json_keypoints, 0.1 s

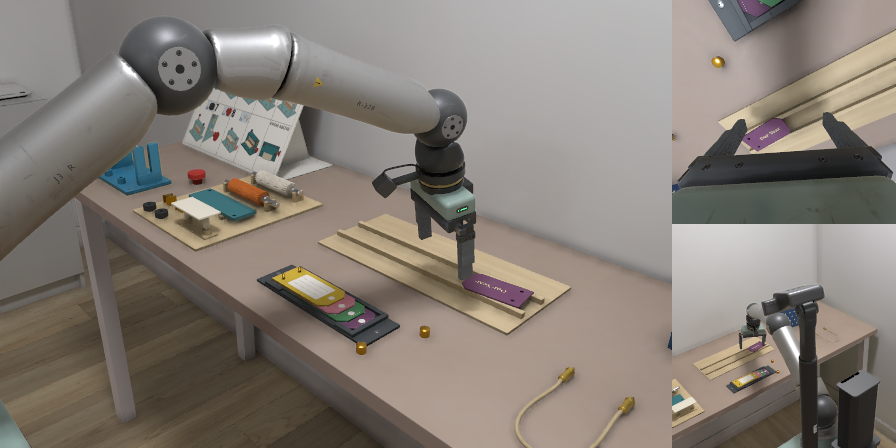R 736 -149 884, 21 3 -98, 35 93 10, 110. Base. Camera 41 -652 1315, 62 67 -42, 73 -68 0
{"arm": {"points": [710.5, -152.4, 1000.8, 712.8, -209.6, 876.9, 758.3, -88.6, 890.1]}, "base": [0.0, 0.0, 0.000]}

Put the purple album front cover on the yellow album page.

{"arm": {"points": [732.0, -181.0, 995.4, 753.5, -241.4, 874.9, 771.1, -112.9, 883.8]}, "base": [-0.2, 0.0, 0.000]}
